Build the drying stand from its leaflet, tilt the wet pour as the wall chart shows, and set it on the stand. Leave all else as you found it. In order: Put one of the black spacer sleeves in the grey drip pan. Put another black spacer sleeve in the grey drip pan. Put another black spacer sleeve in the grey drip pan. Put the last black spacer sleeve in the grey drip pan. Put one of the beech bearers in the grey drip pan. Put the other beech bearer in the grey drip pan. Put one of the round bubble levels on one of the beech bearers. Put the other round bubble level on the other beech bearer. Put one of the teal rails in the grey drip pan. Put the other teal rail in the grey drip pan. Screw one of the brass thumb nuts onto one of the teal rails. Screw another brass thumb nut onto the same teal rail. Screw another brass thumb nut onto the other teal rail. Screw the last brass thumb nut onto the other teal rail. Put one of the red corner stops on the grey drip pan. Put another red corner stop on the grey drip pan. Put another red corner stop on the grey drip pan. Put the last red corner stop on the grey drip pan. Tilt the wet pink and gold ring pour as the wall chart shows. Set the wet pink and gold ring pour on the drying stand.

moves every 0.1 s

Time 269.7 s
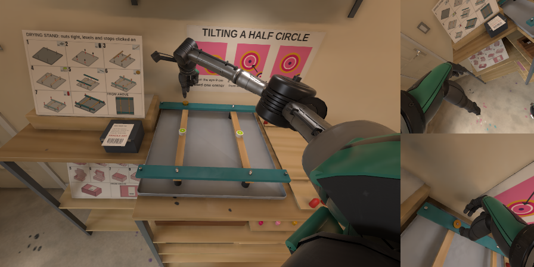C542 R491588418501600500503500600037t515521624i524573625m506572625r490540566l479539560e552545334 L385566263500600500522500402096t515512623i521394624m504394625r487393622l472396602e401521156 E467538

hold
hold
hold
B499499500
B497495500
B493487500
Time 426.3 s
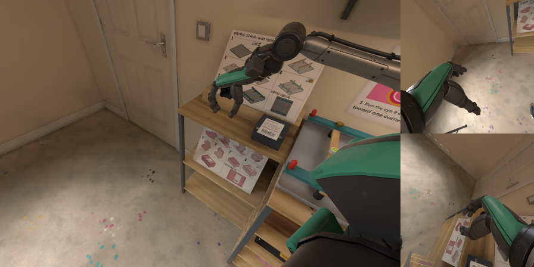C542 R524566353502600500420501560032t515523624i523570625m506571625r490540566l478540559e617529296 L385567263500600500522500402096t515512623i521394624m504394625r487393622l472396602e403521157 E467538

B503503507
B504501505
B508501509
B512501513
B517502518
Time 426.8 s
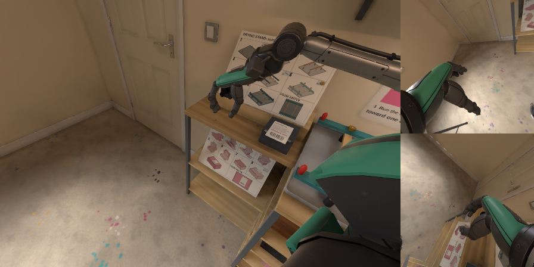C542 R524566353501600500420501560032t515523624i523570625m506571625r490540566l478540559e616529295 L384566263500600500522500402096t515512623i521394624m504394625r487393622l472396602e401521157 E467538

B521503523
B524503527
B527504531
B530505535
B533505539
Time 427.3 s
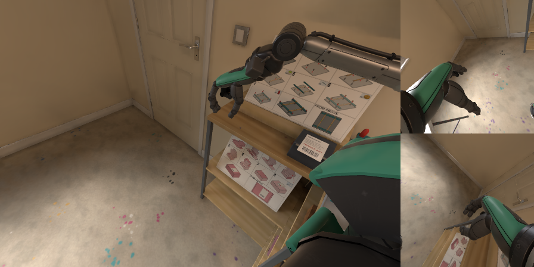C542 R523566353501600500420501560032t515523624i523570625m506571625r490540566l478540559e616529293 L384566263500600500522500402096t515512623i521394624m504394625r487393622l472396602e401521157 E467538

B537505542
B540506545
B542507548
B543507550
B545507552
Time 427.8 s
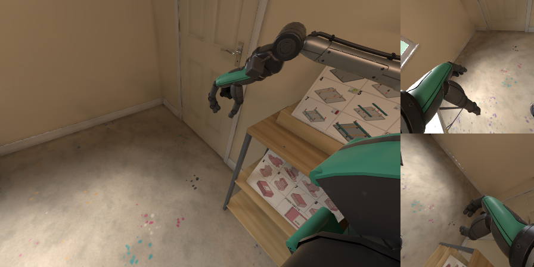C542 R524566353501600500420501560032t515523624i523570625m506571625r490540566l478540559e618529292 L385566263500600500522500402096t515512623i521394624m504394625r487393622l472396602e401521156 E467538

B546508553
B548508555
B548508555
B549508556
B548509556
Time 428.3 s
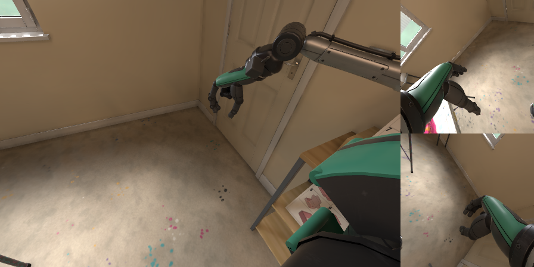C542 R524566353501600500420501560032t515523624i523570625m506571625r490540566l478540559e618529292 L384566263500600500522500402096t515512623i521394624m504394625r487393622l472396602e401521156 E467538

B548508555
B547508554
B547508553
B545508552
B543507550
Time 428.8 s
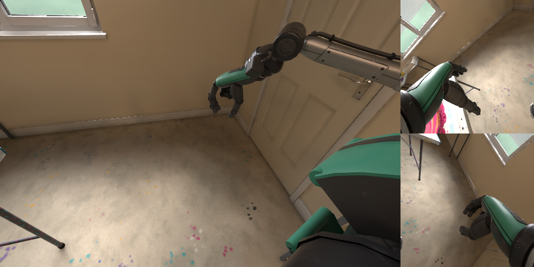C542 R524567353501600500420501560032t515523624i523570625m506571625r490540566l478540559e618529292 L385567263500600500522500402096t515512623i521394624m504394625r487393622l472396602e401521156 E467538

B541506547
B539506544
B536506541
B533505538
B530504535
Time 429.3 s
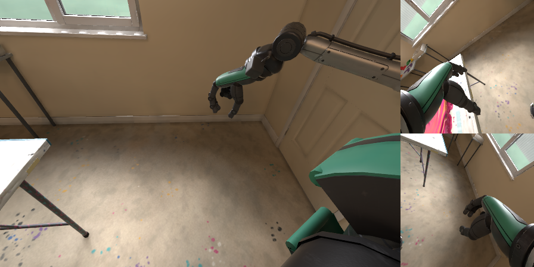C542 R524566353501600500420501560032t515523624i523570625m506571625r490540566l478540559e617529293 L385567263500600500522500402096t515512623i521394624m504394625r487393622l472396602e401521156 E467538

B527504531
B523504527
B520503522
B516502518
B512501513
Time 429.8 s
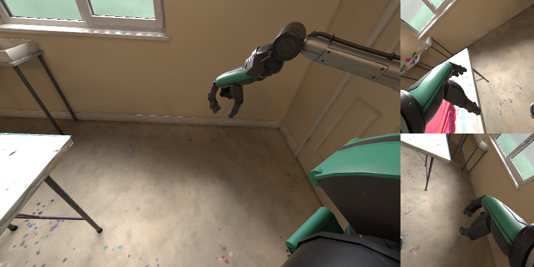C542 R524566353501600500420501560032t515523624i523570625m506571625r490540566l478540559e616529295 L385567263500600500522500402096t515512623i521394624m504394625r487393622l472396602e401521156 E467538

B507501509
B504500504
B503500505
B506499512
B511499522
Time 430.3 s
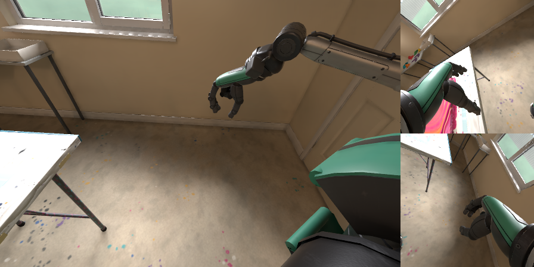C542 R523566353501600500420500560032t515523624i523570625m506571625r490540566l478540559e615529295 L384566263500600500522500402096t515512623i521394624m504394625r487393622l472396602e400521157 E467538

B517499531
B522499541
B526499550
B530499558
B534499565
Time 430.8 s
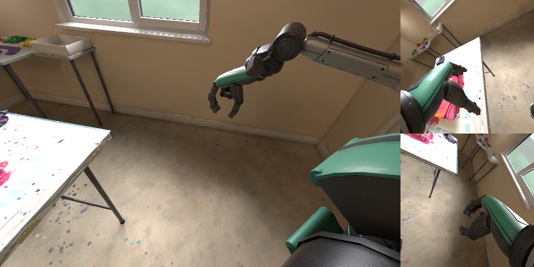C542 R523566353501600500420501560032t515523624i523570625m506571625r490540566l478540559e615529296 L384566263500600500522500402096t515512623i521394624m504394625r487393622l472396602e401521156 E467538

B538499572
B541499576
B542499580
B543499583
B544499584
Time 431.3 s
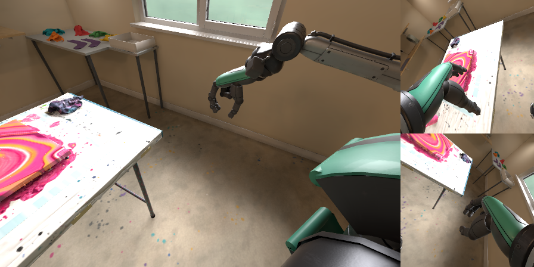C542 R523566353501600500420501560032t515523624i523570625m506571625r490540566l478540559e618529290 L385566263500600500522500402096t515512623i521394624m504394625r487393622l472396602e400521157 E467538

B544499583
B543499581
B542499579
B540499575
B537499570
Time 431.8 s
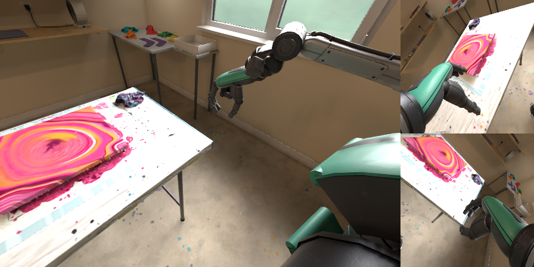C542 R524567353501600500420501560032t515523624i523570625m506571625r490540566l478540559e618529291 L385566263500600500522500402096t515512623i521394624m504394625r487393622l472396602e400521157 E467538

B533499563
B529499555
B525499547
B520499538
B515499529
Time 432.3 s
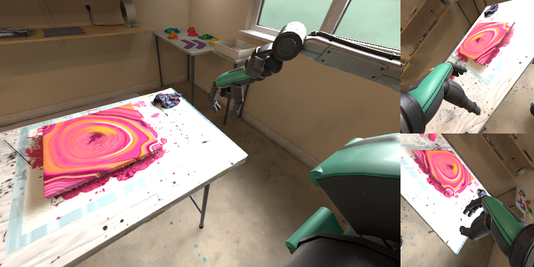C542 R524567353501600500420501560032t515523624i523570625m506571625r490540566l478540559e616529294 L385567263500600500522500402096t515512623i521394624m504394625r487393622l472396602e401521156 E467538

B510499519
hold
hold
hold
hold
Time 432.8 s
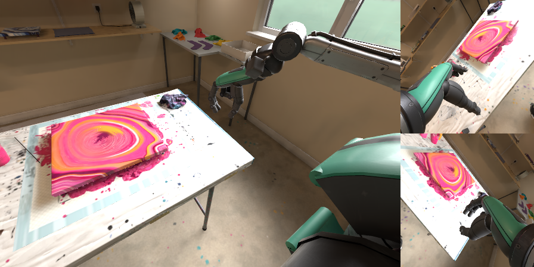C542 R524566353501600500420501560032t515523624i523570625m506571625r490540566l478540559e615529296 L384566263500600500522500402096t515512623i521394624m504394625r487393622l472396602e401521157 E467538

hold
hold
E506500
E529500
E562500
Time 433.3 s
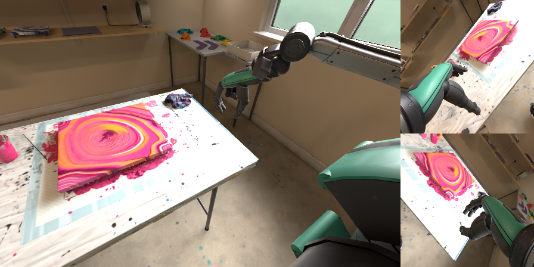C542 R530566352501600500423501564032t515523624i523570625m506571625r490540566l478540559e618529290 L386566270500600500516500401096t515512623i521394624m504394625r487393622l472396602e397521162 E470538

E593500
E607500
E601500
E573500
hold
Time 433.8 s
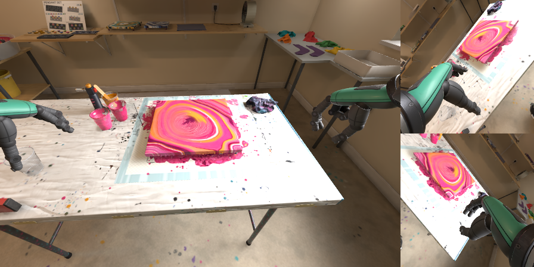C543 R583566326501600500462501592032t515523624i523570625m506571625r490540566l478540559e632529230 L417566319500600500469500405096t515512623i521394624m504394625r487393622l472396602e377521219 E498538

hold
hold
hold
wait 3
B503500500
B510499501
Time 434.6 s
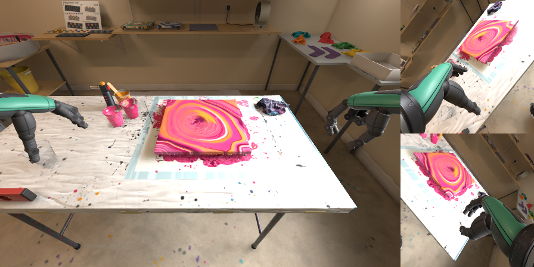C543 R586566323501600500465501594032t515523624i523570625m506571625r490540566l478540559e632529226 L420566322500600500466500406096t515512623i521394624m504394625r487393622l472396602e377521224 E500538

B519499501
B527498500
B533498500
B538497500
B539497500
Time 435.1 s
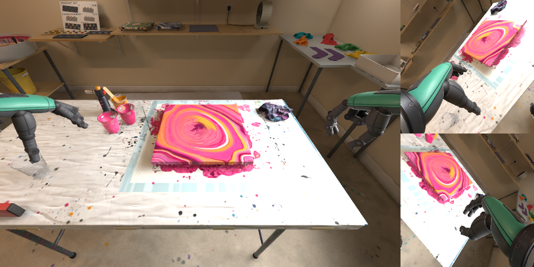C543 R586566323501600500465501594032t515523624i523570625m506571625r490540566l478540559e632529226 L420566322500600500466500406096t515512623i521394624m504394625r487393622l472396602e377521224 E500538

B538497500
B534498501
B528498501
B519499500
B510499500
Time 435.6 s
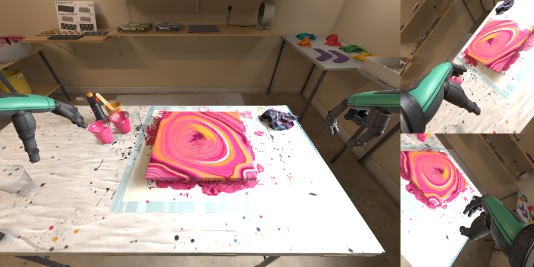C543 R586567323501600499465501594032t515523624i523570625m506571625r490540566l478540559e632529225 L420567322500600500466499406096t515512623i521394624m504394625r487393622l472396602e377521224 E500538

hold
hold
hold
hold
hold
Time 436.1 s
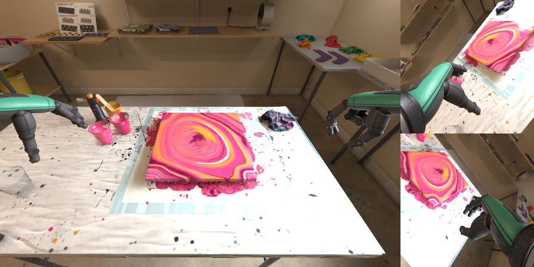C543 R586566323501600500465501594032t515523624i523570625m506571625r490540566l478540559e632529226 L420566322500600500466500406096t515512623i521394624m504394625r487393622l472396602e377521224 E500538

hold
hold
hold
Lt507496502i501496498m500498500
Lt532476502i504488495m500488498r499495499l499499499
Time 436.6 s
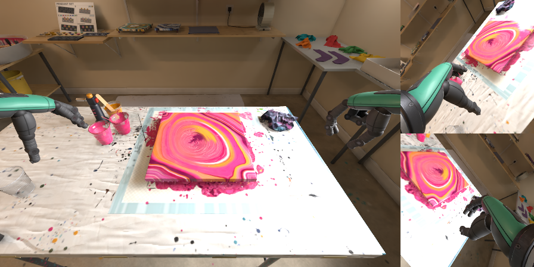C543 R586566323501600500465501594032t515523624i523570625m506571625r490540566l478540559e632529226 L420566322500600500466500406096t517511623i521394624m504393625r487393622l472396602e377521224 E500538

Lt553443489i508473484m501472491r496483493l495494496
Lt546417468i511466475m501465485r493474487l488489492
Lt521428463i509473475m502465476r492472481l484483484
Lt499456474m501478481r494478481l486485483
Li502494492r497487485l490491488
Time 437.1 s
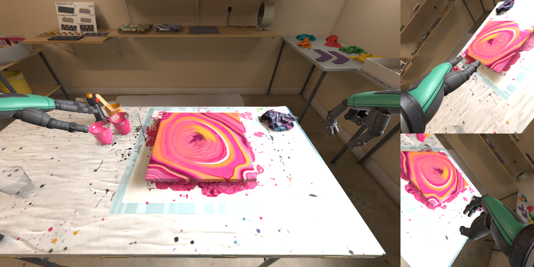C543 R586566323501600500465501594032t515523624i523570625m506571625r490540566l478540559e632529226 L420566322500600500466500406052t573419590i533358598m506346601r478358601l456381589e377521224 E500538

Lt496493497m500497496l495495493
Rm500500501 Lt498497499r499498497
Rt506503501i501508501m500502501 Ll499499498
Rt526515498i504526500m501519504r500499509l501499503
Rt546533487i507550490m501552499r498513539l499502523
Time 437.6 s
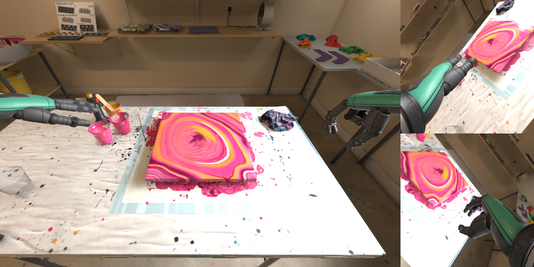C543 R586566323501600500465501594036t525527625i525581626m506577627r490539568l479539560e632529226 L420566322500600500466500406048t569412587i534356596m506343597r477354596l451378584e377521224 E500538

Rt545550470i509561472m500569483r492558553l488532544
Rt526549465i506543473m499559471r488600522l475575526
Rt506532476i503523480m499528480r489592485l474576499
Rt503512488i501509490m499514485l483546481
Rt498505497r499515484l495517485
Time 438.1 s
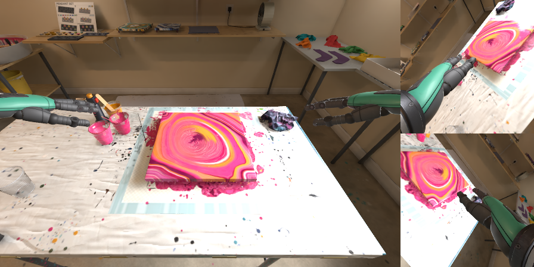C543 R586566323501600499465501594049t571585588i534645595m506653603r477644598l452618589e632529226 L420566322500600500466500406048t569412587i534356596m506343597r477354596l451378584e377521224 E500538

Rt498503499r500504495l498506492
R500500501500501501500i500498503m500495506r501496505l501497503 L500500501500499499500i500501500m500505506r500501500l500501500
R497501507498505506500i499493509m500488513r501489512l502491510 L503501508497495494500i499505506m500511512r501506506l501505505
R494502514495509512500i499489511m500486514r502488513l503489511 L505502515495491489500i499508508m500515515r501509509l502507507
R493503519494511515500i499491509m500484513r502487512l503488510 L506502519494489486500i499507506m500518515r501507506l502505505
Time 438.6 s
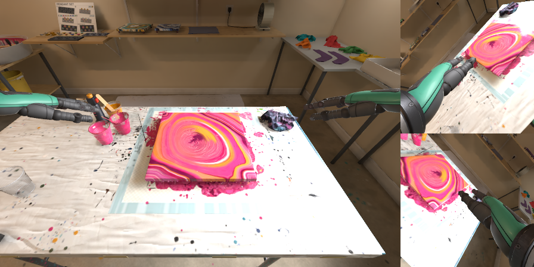C543 R585567326492600497471501596039t569588587i533639602m506645610r478638605l453614593e632530229 L422567325508600497472499404039t569412587i533363604m506354609r478363606l453385592e376524228 E500538

R493504519494511515500i499490508m500479514r502483512l504486509 L506503519494489485500i499506505m500523515r501506504l501505503
R493504518495511515500i497482512m500490507r502481511l502493505 L507502518494489485500i499505503m500511508r501505503l501505503
R493503517495511515500i497481511m500488506r501492504l502492504 L507502518494489486500i499505503m500511506r501506503l501505503
R493503517495511515500i498490506r501493503 L507502518494489486500i499506503r501507503l502506503
R493503517495511515500i500499501m500499500r500499500l500500499 L507503518494488485500i499507502r501508503l502507502
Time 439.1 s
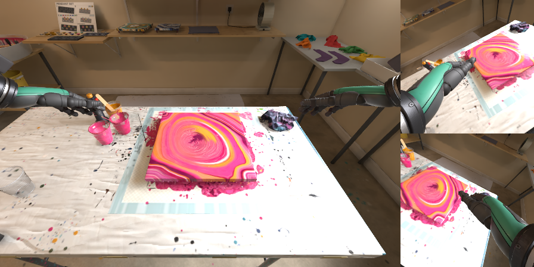C543 R580568335464593491490506599017t569588587i530616617m506623624r481618618l457599602e632532237 L426568335536593491491493401021t569412587i531376615m506377625r480376617l456396601e375532238 E500538

R493503517494512515500i500497501m500496502r500497502l501498501 L507503518494488485500i500505501m500499499r500504500l500498497
R493504517494512515500i500497501m500499501r500498501 L507503518494489486500i500499499m500502501r500499499l500499499
R493504517495511515500m500498501 L507503517494489486500t499500500i499505502m500506502r501505502l501504502
R493504516495511515500r500499500 L507503517494488485500t499499499i499508503m500509503r501508503l502508504
R493504516495512514500 L507503517494488485500t498498499i499507503m500508503
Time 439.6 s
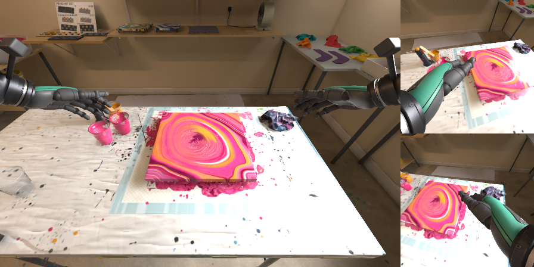C543 R575570344438578491507517598015t569588587i530614618m506622625r481614619l458597603e631535244 L431569344561579492509482402013t568412587i530385618m506383627r481386619l458402603e376538245 E500538

R492505516495512515500 L507503517494489485500t501501500i500501500m500495498r499500500l500501500
R492504517494511515500 L507504517494489486500m500492497r500498499l499499499
R493504517494511515500 L507504517494488486500
R493504516495512515500 L507504517493488485500i500499500
R492505515495512515500 L508503517493489485500
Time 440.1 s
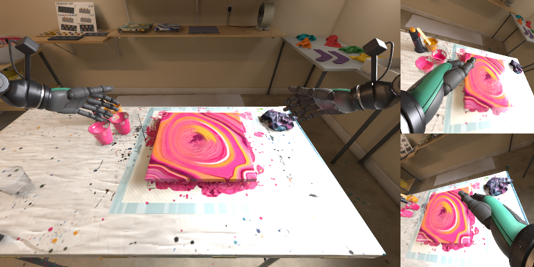C543 R571572352420560498520530593015t569588587i530614618m506622625r481614619l458597603e630538249 L435571353579561498521469407015t569413587i530386618m506378625r481386619l457403603e378544250 E500538

R492505516495511515500 L508503516494489486500
R492505516494511515500 L508503517494488486500
R492505516494512515500 L508504517494488485500
R491505516494512514500 L508504517494488485500
R491505515495511515500 L508504516494488486500
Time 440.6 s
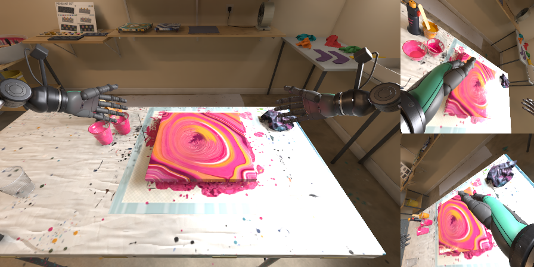C543 R565574362407535513529547583015t569588587i530614618m506622625r481614619l458597603e628542254 L440572363593535512529451418016t569413587i530386618m506378625r481386619l457403603e381550255 E500538

R491504515495511515500 L509504516494489486500
R491504515494512515500 L509504516494489485500
R491505516494512515500e496503510 L509504516494488485500
R491506516495512515500 L509504515493488485500
R491506515495512515500 L509505515493489486500e505505508
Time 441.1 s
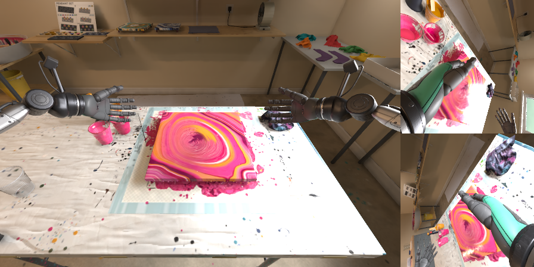C543 R560575371405511530530563571015t569588587i530614618m506622625r481614619l458597603e626544259 L444573372595512529530434431016t569413587i530386618m506378625r481386619l457403603e384555259 E500538

R490507514494511515500 L509506516494489486500
R490508514494511515500 L509507516494488485500
R491510514494511514500 L509509514494488485500
R492512513494512514500 L509511513494489486500
R492516511495511514500 L508515512494489487500
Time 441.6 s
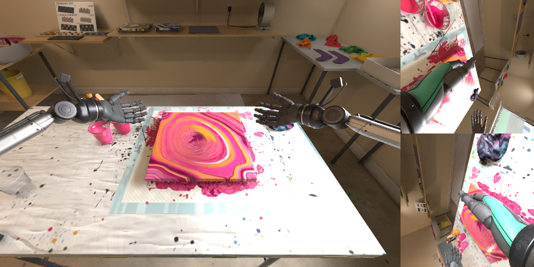C543 R556579379413490549524578558015t569588587i530614618m506622625r481614619l458597603e623547265 L449577381587492548523421444016t569413587i530386618m506378625r481386619l457403603e388559264 E500538

R493520510496509512500 L507520511494491488500
R496527507497506507500 L505526507497494493500
R498529503 L502530503
R500527500 L500526501
R502520500 L499519500
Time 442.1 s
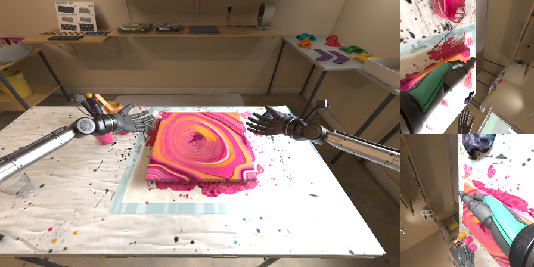C543 R553592383420483557520583553015t569588587i530614618m506622625r481614619l458597603e619555268 L451590385581485556519416450016t569413587i530386618m506378625r481386619l457403603e392566265 E500538

R501510500 L500509500500500500500
L500503500
hold
hold
hold
hold
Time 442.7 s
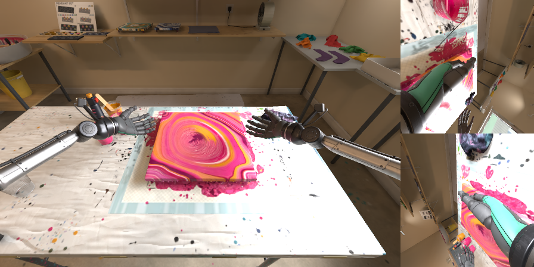C543 R554595383420483557520583553015t569588587i530614618m506622625r481614619l458597603e618558267 L451593385581485556519416450016t569413587i530386618m506378625r481386619l457403603e393567265 E500538

R504510502497498501500 L496510501497502499500
R508521504493495502500 L492522502495503499500
R512531505491494503500 L489532504494504498500
R513531506491494504500 L488534505494504498500
R511532504494496503500 L490534504495503498500
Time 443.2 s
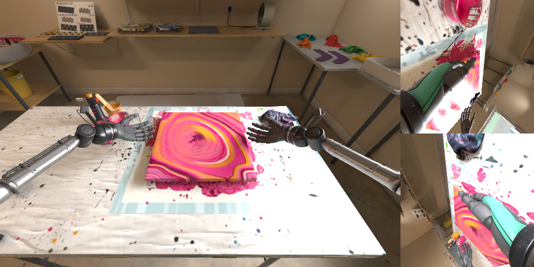C543 R557604384416486553514588546015t569588587i530614618m506622625r481614619l458597603e612568268 L447603386584487553515412455016t569413587i530386618m506378625r481386619l457403603e398573267 E500538

R508528503 L492530502
R504525501 L496525501500500500500
R502521500 L498521500
R501516500 L500517500
R500512500 L500513500
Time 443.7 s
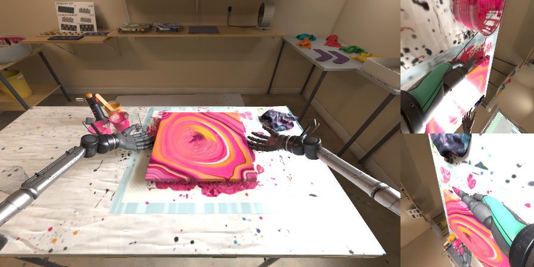C543 R560618385415486551511590543015t569588587i530614618m506622625r481614619l458597603e606576269 L445618386585487552513410457016t569413587i530386618m506378625r481386619l457403603e405579269 E500538

R500506500
L500502500
Rr498506498 Lr499499500
Rr498507497
Lr499498500
Rr497508496 Lr499498499
R499502500
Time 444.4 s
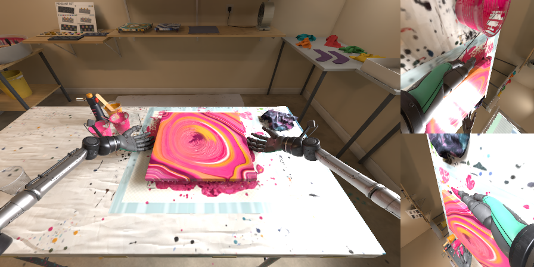C543 R560619386415486551511590543015t569588587i530614618m506622625r482611621l458597603e605576270 L444619387584487552513410457016t569413587i530386618m506378625r482386620l457403603e406580269 E500538

R498499500r497509496 L502499501r498498499
R496496500r497509495 L504497501e497496501
R491497500r497508496 L509497500r498498499
R487499500 L513499500
R484500499 L515500500r501501500
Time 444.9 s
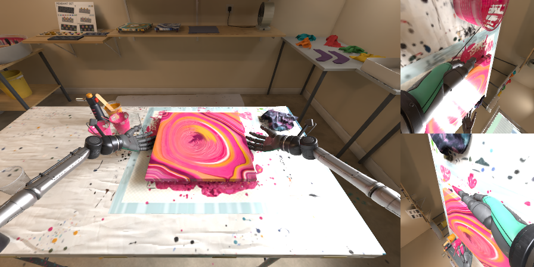C543 R558618386415486551511590543015t569588587i530614618m506622625r481617618l458597603e605575270 L447619386584487552513410457016t569413587i530386618m506378625r480384619l457403603e405579269 E500538

R484500499 L515499500
R486501500r498503499 L512499500
R489500500r498502499e500497503 L509499500
R493496499r498501499 L506496499
R497491499l499500500 L502491499
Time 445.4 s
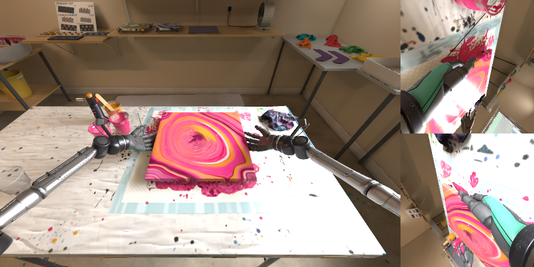C543 R551617385415486551512590543016t569588587i530614618m506623625r480618618l458597603e606574271 L453618386584488552513410458017t569413587i530385618m505377624r481385619l457403603e406579269 E500538

R499485500r499500500l499500500 L501484500
R499478500r501498501 L500478500m500502501
R499474499r502497502 L501474498i500502501
R499470498m501497501 L500471498l501501501
R499466498r501498501l500498500 L501467497m501503502
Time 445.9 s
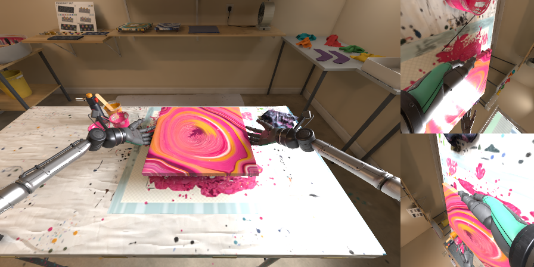C543 R551607385415486551511590543016t569588587i530614618m505624624r481616619l457599603e611568270 L453608386584488553513410458017t569413587i530385618m505376624r481385619l457402603e400574269 E500538

R499463497m501497502 L501463497i500502501
R499460496m501497502l501498501 L500461495500501500500i500502501m501504502
R499459495m501496502 L500460494m500504501e485477499
R499459494 L501460494
R499460494m500496501e511476497 L501460494
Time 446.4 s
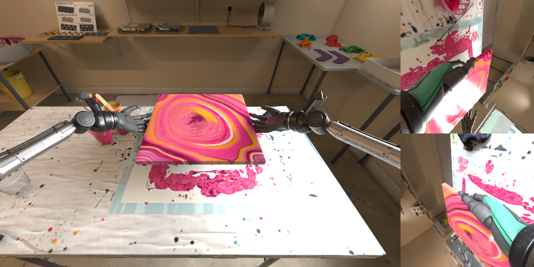C543 R551587383415486552512590543016t569588587i530614618m506623625r481614619l458598603e618556269 L453588384584488552513411457016t569413587i530386618m506378625r481385619l458402603e392563268 E500538

R499461495 L501462494i499502500
R499462495 L501463494l500501500
R499466495l500498501 L501467495
R499472496m501497502 L500472496l500501500
R499478497 L500478497
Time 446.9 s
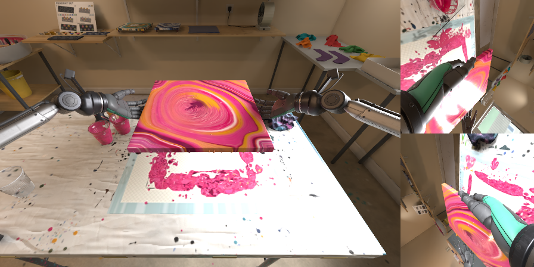C543 R551570381415486551512590543015t569588587i530614618m506622625r481614619l458597603e622547267 L453570382584488553513411457016t569413587i530386617m506378625r481385619l458403603e388556266 E500538

R500484498 L501484497i499501501
R500490499m500497501 L501491498
R499496499l500499500 Ll500501501
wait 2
L501498499
Lm500502502 B500501501
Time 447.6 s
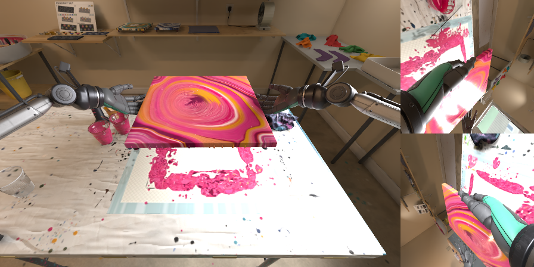C543 R551566380415486551511590543015t569588587i530614618m505622625r481614619l458597603e622546266 L453566381584487552513411457016t569413587i530386618m506378625r481385619l457403603e388555266 E500538

B500502504
Rl500500501 B499503507
Li499501501m500503501l501501500 B498504509
B497505511
B497506513
